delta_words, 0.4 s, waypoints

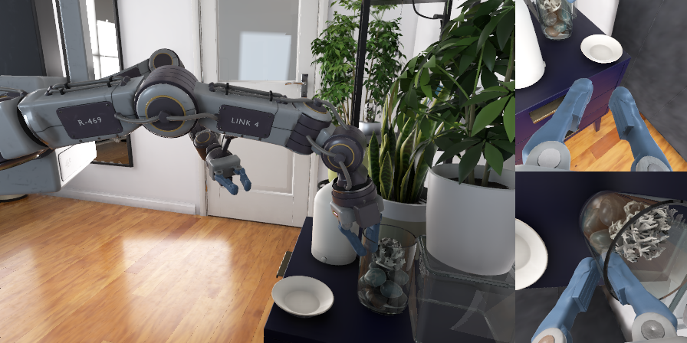R 186 267 493, 29 95 5, 94 -30 16, 3. L -39 226 688, 51 36 -78, -86 11 -51, 16. Base. Camera 1023, 0 27 96, 100 -1 0

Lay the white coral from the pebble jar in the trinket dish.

R up 48 away 1 tipaway 0 close 3 L right 0 B500500500
